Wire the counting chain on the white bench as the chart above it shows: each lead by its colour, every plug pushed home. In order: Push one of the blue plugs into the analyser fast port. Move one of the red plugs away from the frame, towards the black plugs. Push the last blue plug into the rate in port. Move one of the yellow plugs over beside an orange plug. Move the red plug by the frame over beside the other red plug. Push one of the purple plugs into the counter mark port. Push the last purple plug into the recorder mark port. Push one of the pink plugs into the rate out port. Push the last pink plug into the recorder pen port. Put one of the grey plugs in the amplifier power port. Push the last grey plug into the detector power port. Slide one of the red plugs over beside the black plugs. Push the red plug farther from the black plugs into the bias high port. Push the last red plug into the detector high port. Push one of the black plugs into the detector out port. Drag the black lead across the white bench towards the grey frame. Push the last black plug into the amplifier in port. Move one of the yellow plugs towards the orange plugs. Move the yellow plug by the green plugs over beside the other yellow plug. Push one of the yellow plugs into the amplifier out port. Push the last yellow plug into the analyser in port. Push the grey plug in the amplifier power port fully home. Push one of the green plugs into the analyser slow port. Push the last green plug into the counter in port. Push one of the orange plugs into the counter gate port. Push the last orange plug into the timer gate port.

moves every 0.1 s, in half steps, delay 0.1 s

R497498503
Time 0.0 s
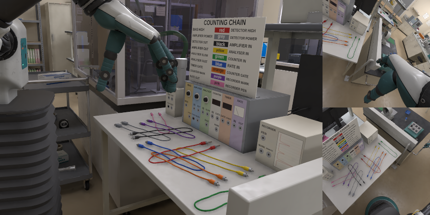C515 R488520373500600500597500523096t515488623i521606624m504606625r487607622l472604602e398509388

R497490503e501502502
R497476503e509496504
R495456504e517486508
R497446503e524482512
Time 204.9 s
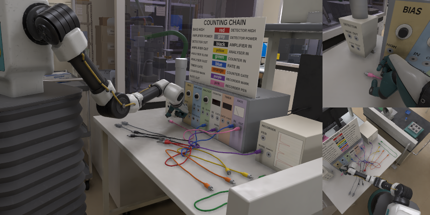C515 R519603588466585541577500563016t517525607i517568608m506544574r490540566l479539560e458564498

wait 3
R498498499
hold
hold
R499496498
hold
R498496499
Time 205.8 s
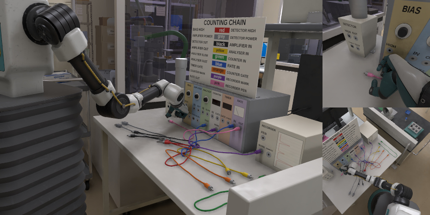C515 R519603588466585541578500563016t517525607i517568608m506544574r490540566l479539560e458564497

R494498508499498498500
R488502522
R480510539499496498500
R474518553500494500500
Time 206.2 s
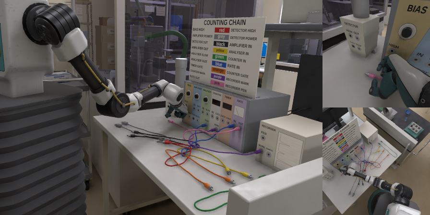C515 R518604591466585541577500564016t517525607i517568608m506544574r490540566l479539560e457563499

R481526543500494500500
R498528515
R510528491499498498500
R512524484
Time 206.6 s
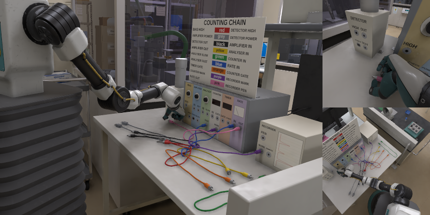C515 R516610597465585539575500566016t517525607i517568608m506544574r490540566l479539560e457560506

R507520488
R502518493
R499510498
R498502501
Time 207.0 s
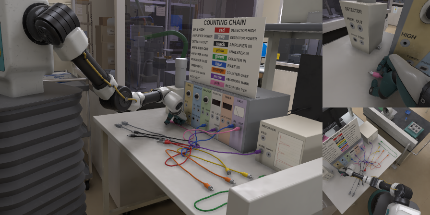C515 R518614595465585539574500567016t518525606i517568608m506544574r490540566l479539560e459559506

hold
Rt499500500
Rt499505500i500495500
Rt500505500
Ri501495500
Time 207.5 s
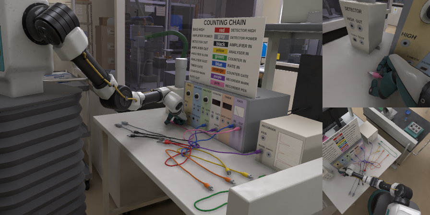C515 R518614595465585539574500567015t518526606i517567608m506544574r490540566l479539560e459559506

Ri501495500
Rt500502500i501495500
Rt499498500i500495500
Rt499497500i500495500
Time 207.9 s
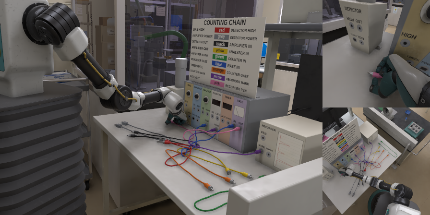C515 R518614595465585539574500567007t518530606i518561608m506544574r490540566l479539560e459559506

Ri500495500
Ri500495500
Ri501495500
Rt500502500i501498499
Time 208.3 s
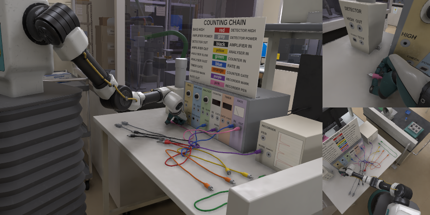C515 R518614595465585539574500567006t518528606i519555608m506544574r490540566l479539560e459559506

Rt501510497i502492495m500500498r500500498l500500498
Rt501516494i502487491m500500497r500500497l501500497
Rt501517492i502485490m500500497
Rt501516492m500500497r500500497l501501497
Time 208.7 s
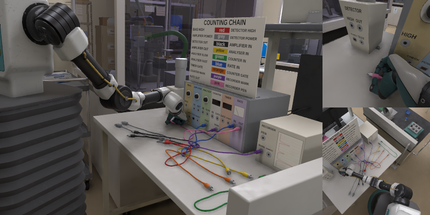C515 R518614595465585539574500567003t519531606i520554608m506544572r490540564l479539558e459559506

Ri503483489m500500497r500500497
Ri503483489m500500497l500500498
Rt501515491m500500497r500500497l500500498
R496500499
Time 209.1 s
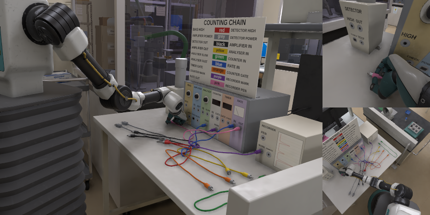C515 R518614595465585539574500567002t519533607i519555609m506544568r490540561l479540555e459559506

Rm500500497r500501497l500501498
hold
Rt501514491i504484489m500500497l500501498
R496494499t500513492i503484490m500501498r499501499
R498488499i503485490r499501499l500501499
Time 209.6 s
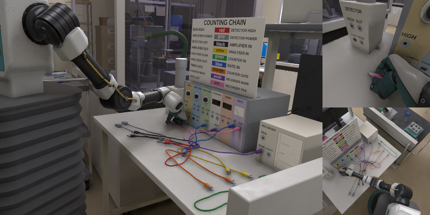C515 R518614595465585539574500567001t519533607i519555609m506544564r491541557l479541552e459559506

R499468498t500510494i503487492m500501499l500501499
R501446496t499506496i501491495r500501499
R502424493t499504497i501492496
R505412488501500502500r500501499
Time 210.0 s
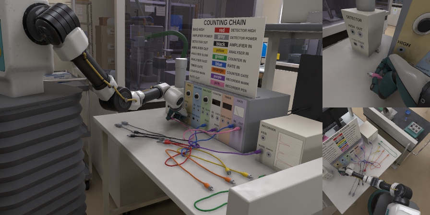C515 R518607595465585539575500567002t518533607i518555609m506545563r490542556l478542551e459560505

R505406476501506504500i502491495
R506408457500512506500t500506496i502490494
R503422432499520511500t500507495i502488493
R501434410498526513500t500508495i503487492
